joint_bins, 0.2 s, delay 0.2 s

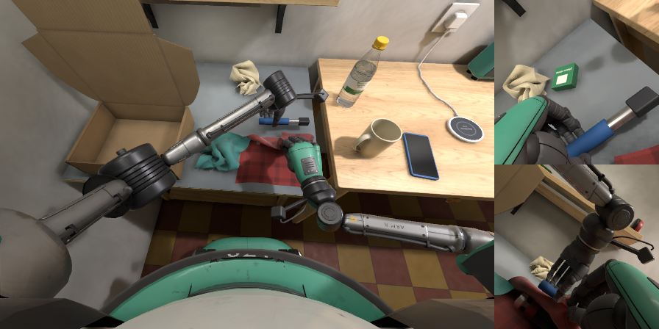R joints 30 60 -83 127 -62 -62 107, 413 -111 81, 70 15 -69, 68 15 72, 0, tips 15 45 124, 21 56 124, 4 51 126, -13 48 121, -27 50 110. L joints 52 -1 -60 73 11 -79 56, 548 -90 47, -8 0 -100, -100 3 8, 19, tips 15 -30 124, 21 -64 126, 4 -64 125, -13 -63 121, -28 -61 109. Torso joints 231. Base. Head 0 55. Camera 129 0 541, 45 0 -89, 0 -100 0

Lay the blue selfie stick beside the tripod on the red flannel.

128 128 128 128 128 128 128 0 128 128 128 128 128 128 128 128 128 128 128 128 128 128 128 127 139 132 146 133 121 122 11 128 128 128 128 128 128 128 128 128 128 128 128 128 128 128 128 128 128 128 128 128
